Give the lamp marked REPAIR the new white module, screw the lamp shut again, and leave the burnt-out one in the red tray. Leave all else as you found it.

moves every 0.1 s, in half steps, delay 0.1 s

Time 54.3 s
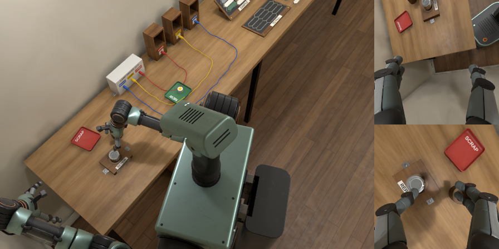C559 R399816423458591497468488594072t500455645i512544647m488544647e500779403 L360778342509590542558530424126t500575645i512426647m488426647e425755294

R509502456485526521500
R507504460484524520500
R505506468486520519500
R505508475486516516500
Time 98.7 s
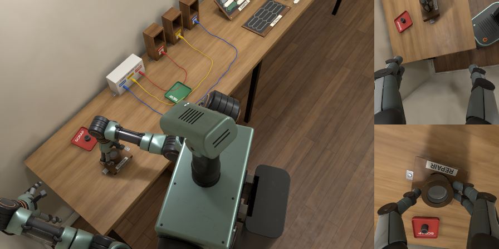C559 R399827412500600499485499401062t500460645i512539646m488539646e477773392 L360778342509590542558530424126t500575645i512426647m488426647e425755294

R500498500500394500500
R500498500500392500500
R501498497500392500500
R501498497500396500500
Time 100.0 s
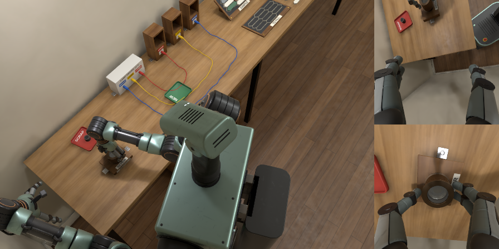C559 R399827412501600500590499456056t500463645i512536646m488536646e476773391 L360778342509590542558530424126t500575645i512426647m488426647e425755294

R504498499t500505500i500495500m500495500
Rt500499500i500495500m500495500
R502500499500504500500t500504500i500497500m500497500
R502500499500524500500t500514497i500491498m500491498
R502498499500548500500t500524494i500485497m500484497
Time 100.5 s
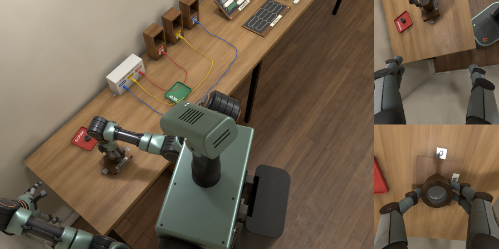C559 R399827412501600500584499446051t500465645i512533646m488533646e476773391 L360778342509590542558530424126t500575645i512426647m488426647e425755294

R503500501500576500500t500525493i500482496m500482496
R503498501500596500500t500525493i500481496m500481496
R504498499500606500500
R504498499500608500500
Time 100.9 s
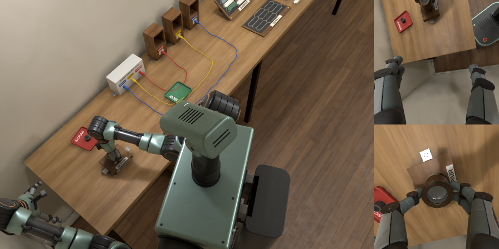C559 R399827412501600499539499408050t500466645i512533646m488533646e476773392 L360778342509590542558530424126t500575645i512426647m488426647e425755294

R504498499500608500500
R503498498500608500500
R503498498500606500500
R503498498500608500500
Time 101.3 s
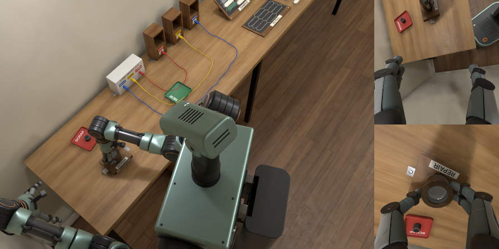C559 R400827412500600499462499407050t500466645i512533646m488533646e477773392 L360778342509590542558530424126t500575645i512426647m488426647e425755294

R503498498500606500500
R503498498500606500500
R503498498500608500500
R503498498500608500500
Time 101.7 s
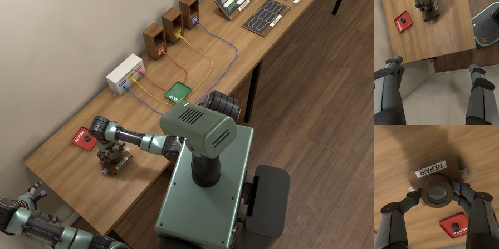C559 R400827412499600499405499470050t500466645i512533646m488533646e477774391 L360778342509590542558530424126t500575645i512426647m488426647e425755294

R502498499500608500500
R502498499500608500500
R502498499502606499500
R502498499502606499500
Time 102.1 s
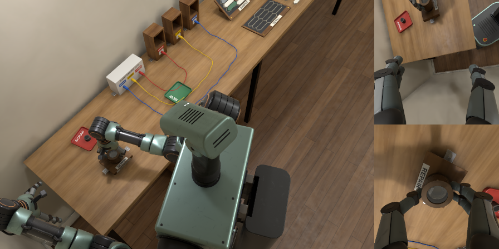C559 R400827412499600500407499537050t500466645i512533646m488533646e477774391 L360778342509590542558530424126t500575645i512426647m488426647e425755294

R502498499500608500500
R502498499500608500500
R502498499500608500500
R502498499500608500500
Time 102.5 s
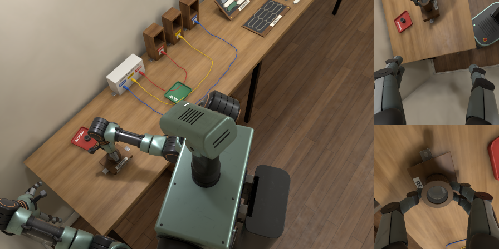C559 R399827412500600501469499595050t500466645i512533646m488533646e477773390 L360778342509590542558530424126t500575645i512426647m488426647e425755294

R502498499500608500500
R503498501500608500500
R503498501501608502500
R503498501501608502500
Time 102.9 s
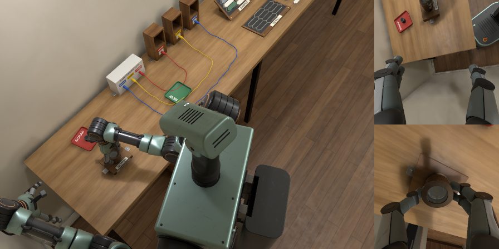C559 R399827412500600501536499593050t500466645i512533646m488533646e476773390 L360778342509590542558530424126t500575645i512426647m488426647e425755294

R503498501500608500500
R503498501500606500500
R503498501500606500500
R503498501500602500500
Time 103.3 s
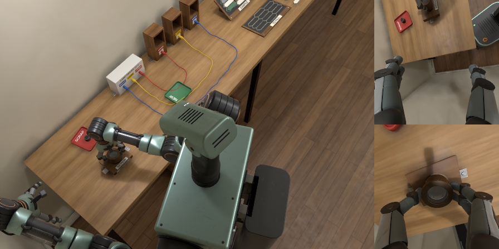C559 R399827412501600501592499540050t500466645i512533646m488533646e476773391 L360778342509590542558530424126t500575645i512426647m488426647e425755294

R504498499500586500500
R504498499500562500500
R503498498500532500500
R503498498500512500500
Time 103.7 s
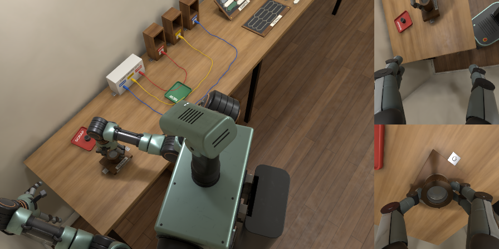C559 R399827412501600500600499494050t500466645i512533646m488533646e476773391 L360778342509590542558530424126t500575645i512426647m488426647e425755294

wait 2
Rt500519495i500486497m500485497
R503496498t500507499i500495499m500495499
Rt500499500i500501500m500501500
R502496499500496500500t500498500i500502500m500502500
R502496499500476500500t500497500i500503500m500503500
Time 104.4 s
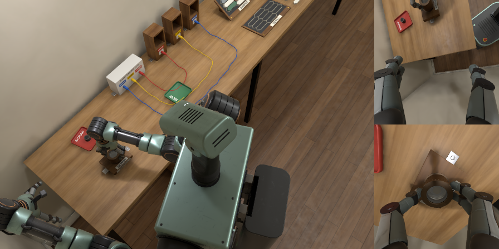C559 R399827412501600500600499493054t500464645i512535646m488535646e476773391 L360778342509590542558530424126t500575645i512426647m488426647e425755294

R502498499500450500500t500497500i500504500m500504500
R502498499500422500500t500496500i500504500m500504500
R503498498500404500500
R503498498500394500500m500502500
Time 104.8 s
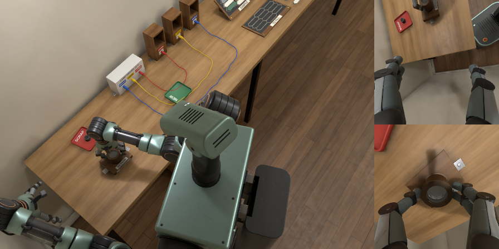C559 R399827412501600501590498543061t500460645i512538646m488538646e476773391 L360778342509590542558530424126t500575645i512426647m488426647e425755294

R503498498500392500500
R502498499498396501500
R502498499498394501500
R502498499500394500500
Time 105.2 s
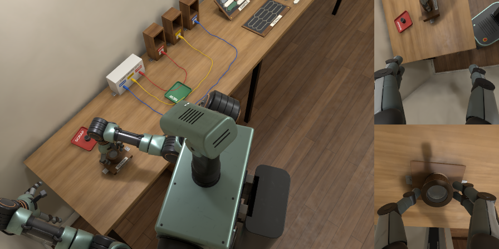C559 R399827412501600501524499597063t500459645i512539646m488539646e476773391 L360778342509590542558530424126t500575645i512426647m488426647e425755294

R503498498501392502500
R504498499500392500500
R504498499500392500500
R503498501500392500500
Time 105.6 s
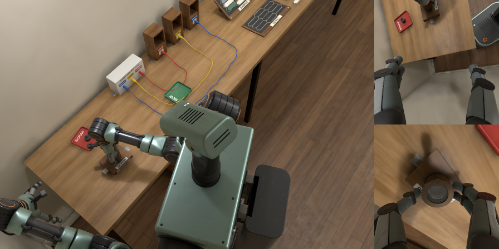C559 R400827412500600501457499590063t500459645i512539646m488539646e477773390 L360778342509590542558530424126t500575645i512426647m488426647e425755294

R503498501500394500500
R503498501500394500500
R503498501500394500500
R503498501500394500500
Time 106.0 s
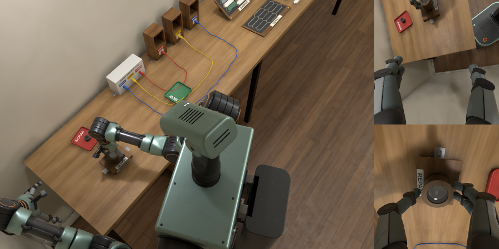C559 R400827412499600500406499534063t500459645i512539646m488539646e477774391 L360778342509590542558530424126t500575645i512426647m488426647e425755294

R503498501500394500500
R503498501500394500500
R503498501500392500500
R500498500500392500500
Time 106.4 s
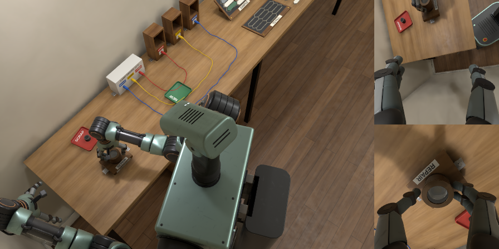C559 R400827412499600499409499458063t500459645i512539646m488539646e477774391 L360778342509590542558530424126t500575645i512426647m488426647e425755294

R500498500500394500500
R500498500500392500500
R502498499500394500500
R502496499500394500500
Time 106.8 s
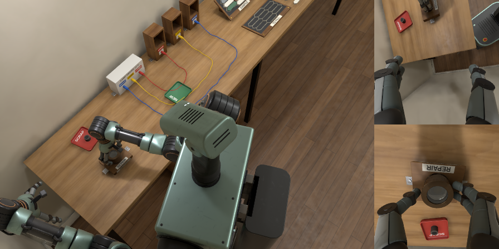C559 R400827412500600499465499406063t500459645i512539646m488539646e477773392 L360778342509590542558530424126t500575645i512426647m488426647e425755294

R502496499500392500500
R500498500500392500500
R500498500500394500500
R502498499500394500500
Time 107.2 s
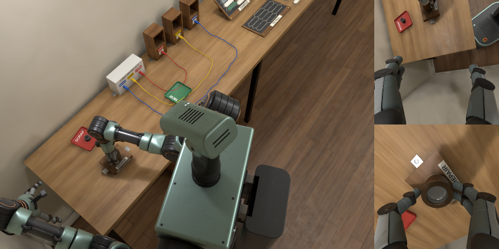C559 R399827412501600499550499413063t500459645i512539646m488539646e476773392 L360778342509590542558530424126t500575645i512426647m488426647e425755294

R502498496500394500500
R502500496500414500500
R502498499500438500500
R503498501500466500500
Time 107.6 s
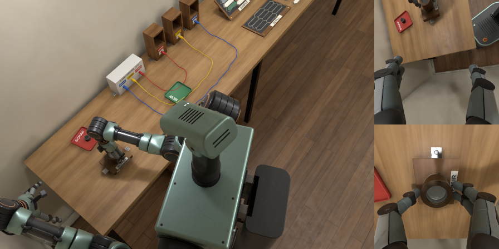C559 R399827412502600500587498450063t500459645i512539646m488539646e476773391 L360778342509590542558530424126t500575645i512426647m488426647e425755294

hold
hold
hold
R500496500t500505500i500495500m500495500
hold
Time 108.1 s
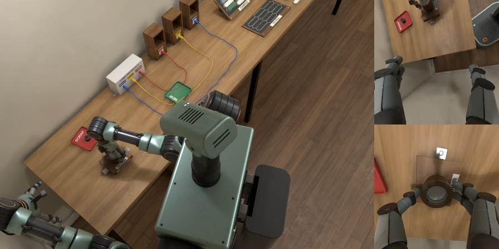C559 R399827412502600500590498456059t500461645i512537646m488537646e475773391 L360778342509590542558530424126t500575645i512426647m488426647e425755294

Rt500505500i500495500m500495500
Rt500505500i500495500m500495500
R502498499t500505500i500500501m500495500
R502498499501504502500i500496500m500497500
R502498499501524502500t500514497i500489498m500490498
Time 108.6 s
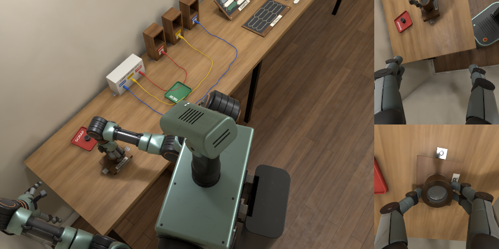C559 R399827412502600500589498455053t500465646i512535647m488534647e475773391 L360778342509590542558530424126t500575645i512426647m488426647e425755294

R502500499500548500500t500522494i500481496m500482496
R503500501498576501500t500524493i500481496m500481496
R503498501498596501500t500525492i500480495m500480495
R503498501500604500500i500480495
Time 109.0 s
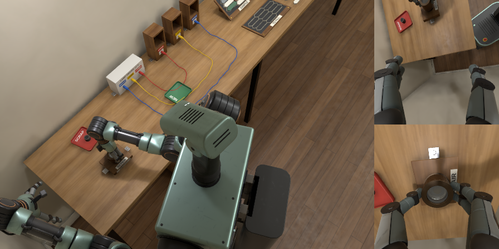C559 R399827412501600499564499423050t500466645i512533647m488533646e476773392 L360778342509590542558530424126t500575645i512426647m488426647e425755294

R502498499500610500500t500524493
R502498499500606500500
R502498499498606501500
R502498499498606501500
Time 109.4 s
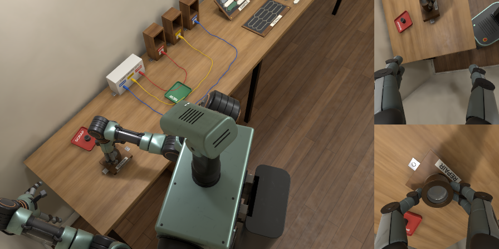C559 R399827412500600498490498401050t500467645i512533647m488533646e477773392 L360778342509590542558530424126t500575645i512426647m488426647e425755294

R502498499500606500500
R502498499500606500500
R502498499500608500500
R502498499498606501500
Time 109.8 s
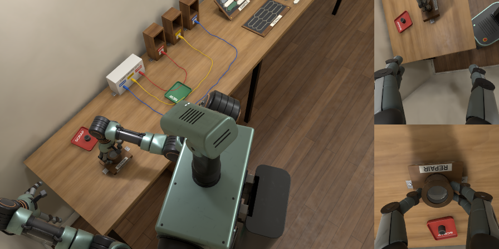C559 R400827412499600499423498436050t500466645i512533647m488533646e477774392 L360778342509590542558530424126t500575645i512426647m488426647e425755294

R502498499498608501500
R502498499500606500500
R502498499500608500500
R502498499500606500500
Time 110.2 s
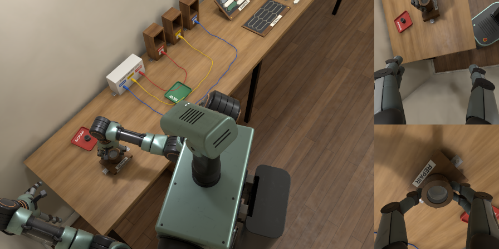C559 R400827412498600500402498520050t500466645i512533647m488533646e478774391 L360778342509590542558530424126t500575645i512426647m488426647e425755294

R502498499500606500500
R502498499501606502500
R500498500501608502500
R500498500498608501500
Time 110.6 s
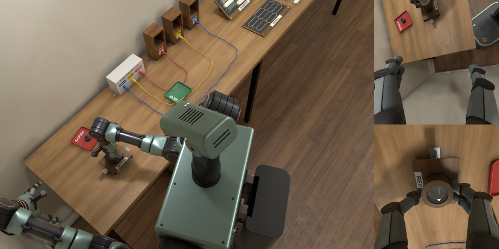C559 R400828412498600502436498577050t500466645i512533647m488533646e478774390 L360778341509590542558530424126t500575645i512426647m488426647e425755294

R500498500498606501500
R500498500500606500500
R500498500500608500500
R500498500500608500500
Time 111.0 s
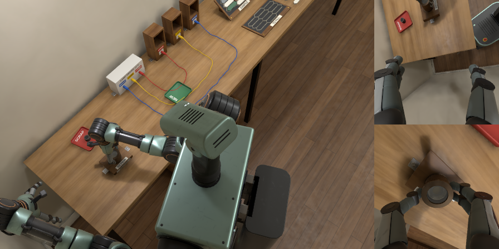C559 R399828412500600502510498600050t500466645i512533647m488533646e477773390 L360778341509590542558530424126t500575645i512426647m488426647e425755294

R500498500500606500500
R502498499500606500500
R503498501501608502500
R503498501500606500500
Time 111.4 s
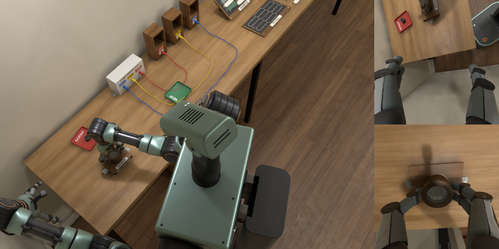C559 R399828412501600501582499557050t500466645i512533647m488533646e476773390 L360778342509590542558530424126t500575645i512426647m488426647e425755294

R503498501500604500500
R503498501500584500500
R503498501500562500500
R502498499500534500500
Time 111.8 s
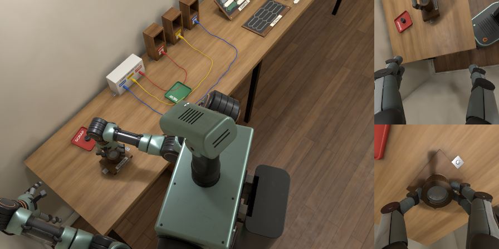C559 R399828412501600501600498502050t500466645i512533647m488533646e475773391 L360778342509590542558530424126t500575645i512426647m488426647e425755294

hold
hold
R502496499t500518495i500485496m500485497
Rt500506499i500495499m500495499
Rt500499500i500501500m500501500
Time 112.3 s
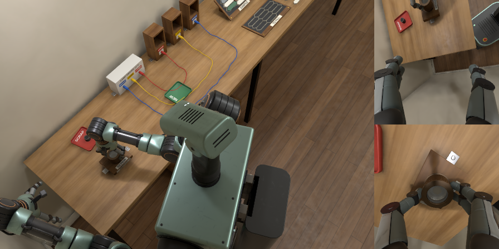C559 R399828412502600501600498493052t500465645i512534647m488534646e475773391 L360778342509590542558530424126t500575645i512426647m488426647e425755294

R502496499500498500500t500498500i500502500m500502500
R502496499500478500500t500497500i500503500m500503500
R502496499500452500500t500496500i500504500m500504500
R502498499501424502500t500496500i500504500m500504500
R503500498500404500500
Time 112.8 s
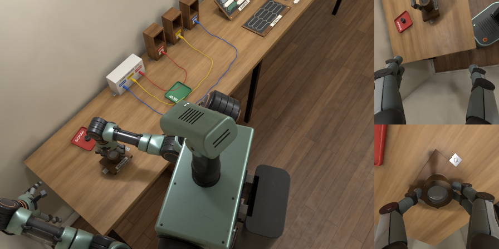C559 R399827412501600501597499525060t500461645i512538647m488538646e475773391 L360778342509590542558530424126t500575645i512426647m488426647e425755294

R503498498500394500500
R503498498500394500500
R503498498500392500500
R503498498500394500500
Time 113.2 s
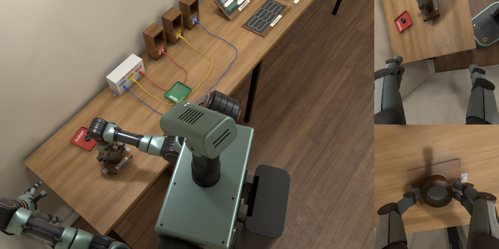C559 R399827412500600502560499580062t500460645i512540647m488539646e476773390 L360778342509590542558530424126t500575645i512426647m488426647e425755294

R504498499501392502500
R504498499501394502500
R503498501502392499500
R503498501502394499500
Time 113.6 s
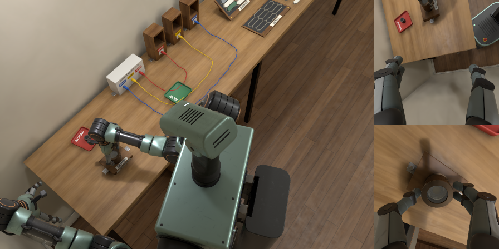C559 R399827412498600502485498599063t500460645i512540647m488539646e477774390 L360778342509590542558530424126t500575645i512426647m488426647e425755294

R503498501500394500500
R503498501500394500500
R503498501500394500500
R503498501500392500500
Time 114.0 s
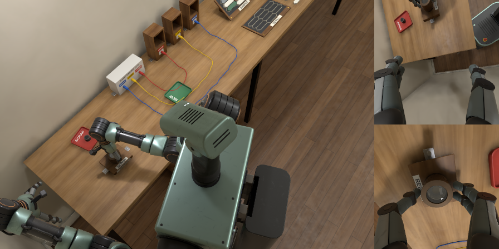C559 R399827412498600501420498560063t500460645i512540647m488539646e478774391 L360778342509590542558530424126t500575645i512426647m488426647e425755294

R503498501500392500500
R503498501500392500500
R503498501501394502500
R502498499503394501500
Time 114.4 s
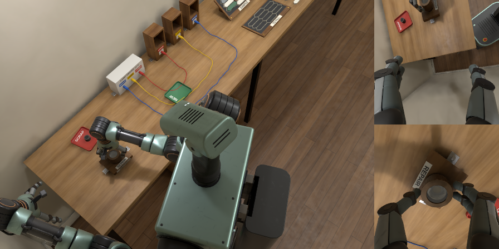C559 R400827412498600499401498485063t500460645i512540647m488539646e478774392 L360778342509590542558530424126t500575645i512426647m488426647e425755294

R502498499502394499500
R500498500500394500500
R501498502500392500500
R500498500500392500500
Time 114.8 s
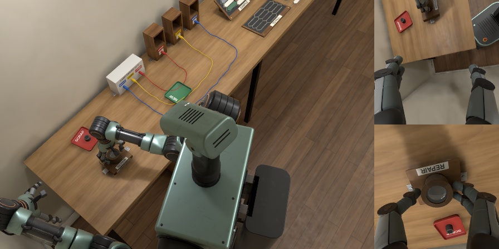C559 R399828412499600498440498420063t500460645i512540647m488539646e477773392 L360778342509590542558530424126t500575645i512426647m488426647e425755294

R502498499502394499500
R502498499501394502500
R502498499500392500500
R502498499500392500500
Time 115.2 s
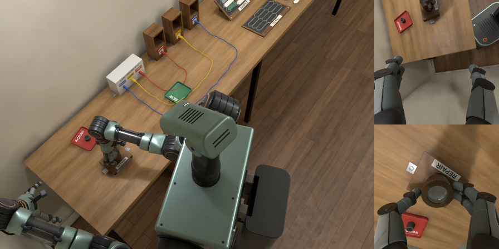C559 R399828412500600498524498403063t500460645i512540647m488539646e476773392 L360778342509590542558530424126t500575645i512426647m488426647e425755294

R501498497500394500500
R501498497501398502500
R502498499501414502500
R502498499502438499500
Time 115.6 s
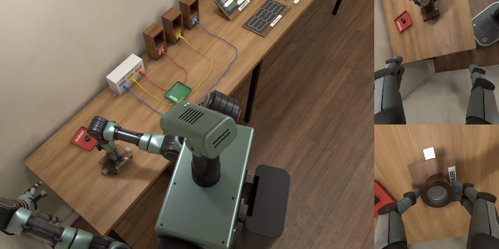C559 R399828412501600499582499442063t500460645i512540647m488539646e476773392 L360778342509590542558530424126t500575645i512426647m488426647e425755294

R502498499502466499500
hold
hold
Rt500504500i500496500m500496500
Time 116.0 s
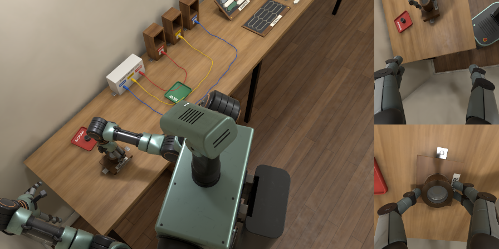C559 R399828412502600500589499455063t500460645i512540647m488539646e475772391 L360778342509590542558530424126t500575645i512426647m488426647e425755294

R503496501t500505500i500495500m500495500
Ri500495500
R504498499t500505500i500495500m500495500
Rt500505500i500495500m500495500
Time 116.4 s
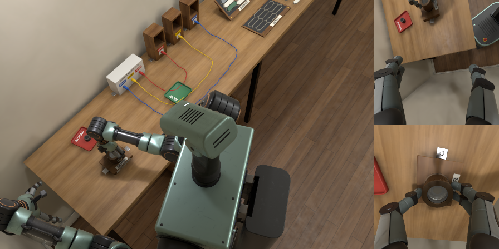C559 R399827412501600500589499455054t500464645i512535647m488535646e475773391 L360778342509590542558530424126t500575645i512426647m488426647e425755294

R502500499500504500500t500499500i500499500m500500501
R502500499500522500500t500509499i500494499m500494499
R503500501500548500500t500518496i500487497m500487497
R503498501498576501500t500525493i500481496m500481496
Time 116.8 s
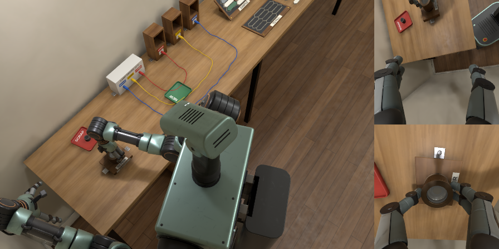C559 R399828412501600499576499435050t500466645i512533646m488534646e475773392 L360778342509590542558530424126t500575645i512426647m488426647e425755294

R503498501500596500500m500481496
R503498501500604500500t500525493i500481496m500480496
R504498499500608500500
R504498499500606500500
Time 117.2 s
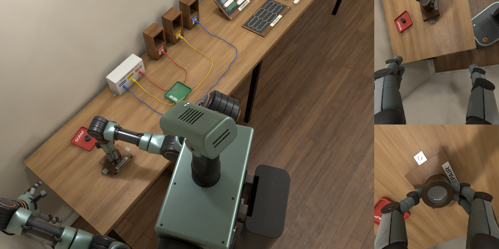C559 R399828412500600499510499401049t500467645i512533646m488534646e476773392 L360778342509590542558530424126t500575645i512426647m488426647e425755294

R503498498500606500500
R503498498500608500500
R503498498498604501500
R502498499498604501500
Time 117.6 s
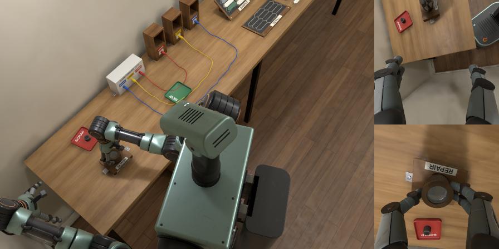C559 R400828412499600498446498416049t500467645i512533646m488534647e477773392 L360778342509590542558530424126t500575645i512426647m488426647e425755294

R502498499500608500500
R502498499500606500500
R502498499500608500500
R502498499500608500500
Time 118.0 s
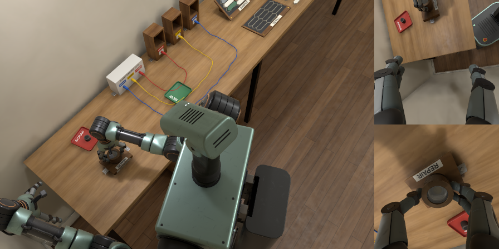C559 R400828412498600499402498479049t500467645i512533646m488534647e478774391 L360778341509590542558530424126t500575645i512426647m488426647e425755294

R502498499500606500500
R502498499498608501500
R502498499498608501500
R502498499500608500500
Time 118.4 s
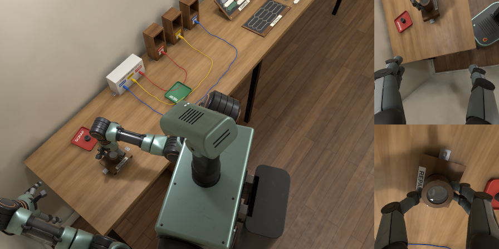C559 R400828412498600500415498553049t500467645i512533646m488534647e478774391 L360778342509590542558530424126t500575645i512426647m488426647e425755294

R502498499500608500500
R502498499500606500500
R502498499500606500500
R502498499500606500500
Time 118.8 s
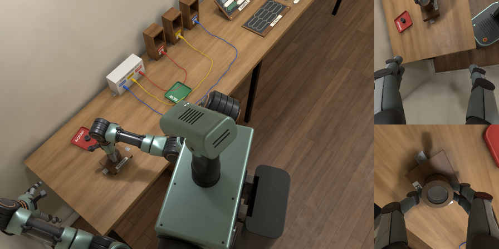C559 R399828412499600501478498597049t500467645i512533646m488534647e477774390 L360778341509590542558530424126t500575645i512426647m488426647e425755294

R503498501498604501500
R503498501498586501500
R503498501500564500500
R502498499500556500500
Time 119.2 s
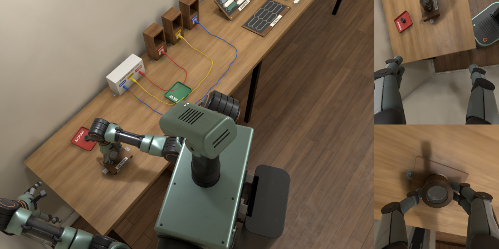C559 R399828412499600502540499592049t500467645i512533646m488533647e477773390 L360778341509590542558530424126t500575645i512426647m488426647e425755294

R503498501500552500500
R503498501500544500500
R503498501500532500500
R503498501500518500500
